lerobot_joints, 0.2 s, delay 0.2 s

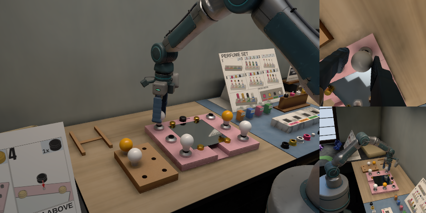R joints -15 45 84 1 51 145, 646 163 80, 0 1 -100, 76 -65 0, 54. Torso joints 114. Base. Camera -196 572 514, 83 -40 -39, -42 -91 4
{"j1.pos": -14.7, "j2.pos": 45.5, "j3.pos": 83.6, "j4.pos": 0.6, "j5.pos": 50.5, "j6.pos": 145.2, "grip.pos": 60, "t1.pos": 114.1, "forward.pos": 0.0, "left.pos": 0.0, "turn_left.pos": 0.0}

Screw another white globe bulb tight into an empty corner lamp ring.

{"j1.pos": -16.2, "j2.pos": 47.1, "j3.pos": 80.2, "j4.pos": 0.1, "j5.pos": 52.3, "j6.pos": 97.5, "grip.pos": 60, "t1.pos": 114.1, "forward.pos": -0.2, "left.pos": 0.0, "turn_left.pos": 0.0}
